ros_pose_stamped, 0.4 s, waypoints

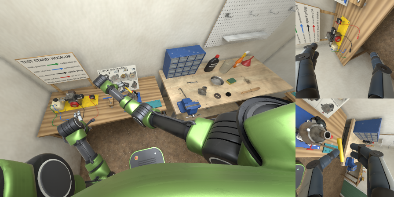R 645 72 1172, 45 -67 -59, 33 -49 81, 26, tips 0 -22 145, 12 22 147, -12 21 146. L 426 387 1147, 69 33 -65, -58 -28 -76, 126, tips 0 75 145, 12 -74 147, -12 -74 147. Base. Head -12 58. Camera 101 -11 1834, 52 -11 -85, -21 -98 0
right_pose: {position: {x: 0.6452, y: 0.0722, z: 1.1719}, orientation: {x: 0.852, y: 0.260, z: 0.132, w: 0.434}}
right_gripper: {position: 0.0259}
right_thumb: {thumb_x: 0.0000, thumb_y: -0.0216, thumb_z: 0.1451}
right_index: {index_x: 0.0115, index_y: 0.0216, index_z: 0.1470}
right_middle: {middle_x: -0.0115, middle_y: 0.0212, middle_z: 0.1464}
left_pose: {position: {x: 0.4256, y: 0.3866, z: 1.1470}, orientation: {x: -0.768, y: 0.483, z: -0.225, w: 0.355}}
left_gripper: {position: 0.1261}
left_thumb: {thumb_x: 0.0000, thumb_y: 0.0752, thumb_z: 0.1454}
left_index: {index_x: 0.0115, index_y: -0.0741, index_z: 0.1465}
left_middle: {middle_x: -0.0115, middle_y: -0.0741, middle_z: 0.1465}
base: {forward: 0.0000, left: 0.0000, turn_left: 0.000}
head: {pan: -0.208, tilt: 1.014}

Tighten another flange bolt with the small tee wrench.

right_pose: {position: {x: 0.6317, y: 0.0651, z: 1.1943}, orientation: {x: 0.742, y: 0.495, z: 0.250, w: 0.377}}
right_gripper: {position: 0.0256}
right_thumb: {thumb_x: 0.0000, thumb_y: -0.0213, thumb_z: 0.1450}
right_index: {index_x: 0.0115, index_y: 0.0217, index_z: 0.1469}
right_middle: {middle_x: -0.0115, middle_y: 0.0213, middle_z: 0.1463}
left_pose: {position: {x: 0.4256, y: 0.3862, z: 1.1472}, orientation: {x: -0.768, y: 0.483, z: -0.225, w: 0.355}}
base: {forward: 0.0000, left: -0.0001, turn_left: 0.000}
